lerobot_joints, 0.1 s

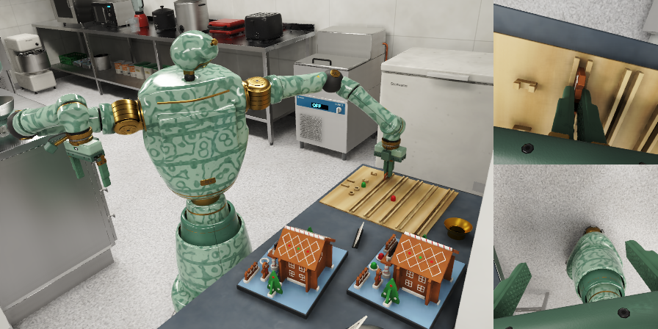R joints 152 80 -117 126 159 -131 144, 360 -361 322, 0 0 -100, -76 -65 0, 110. L joints 86 96 -110 70 124 -68 -72, 275 708 31, -1 0 -100, 86 51 -1, 6. Torso joints 257. Base. Camera 1494 -182 871, -86 22 -47, 29 95 -9
{"right_j1.pos": 152.2, "right_j2.pos": 79.7, "right_j3.pos": -116.5, "right_j4.pos": 126.1, "right_j5.pos": 158.8, "right_j6.pos": -131.2, "right_j7.pos": 144.1, "right_grip.pos": 100, "left_j1.pos": 85.9, "left_j2.pos": 96.3, "left_j3.pos": -110.3, "left_j4.pos": 69.9, "left_j5.pos": 123.9, "left_j6.pos": -68.2, "left_j7.pos": -71.9, "left_grip.pos": 5, "t1.pos": 256.8, "forward.pos": 0.0, "left.pos": 0.0, "turn_left.pos": 0.0}

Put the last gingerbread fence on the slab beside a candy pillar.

{"right_j1.pos": 152.2, "right_j2.pos": 79.7, "right_j3.pos": -116.5, "right_j4.pos": 126.1, "right_j5.pos": 158.8, "right_j6.pos": -131.2, "right_j7.pos": 144.1, "right_grip.pos": 100, "left_j1.pos": 86.0, "left_j2.pos": 96.4, "left_j3.pos": -110.2, "left_j4.pos": 69.9, "left_j5.pos": 123.8, "left_j6.pos": -68.4, "left_j7.pos": -71.7, "left_grip.pos": 5, "t1.pos": 256.8, "forward.pos": -0.1, "left.pos": 0.0, "turn_left.pos": 0.0}
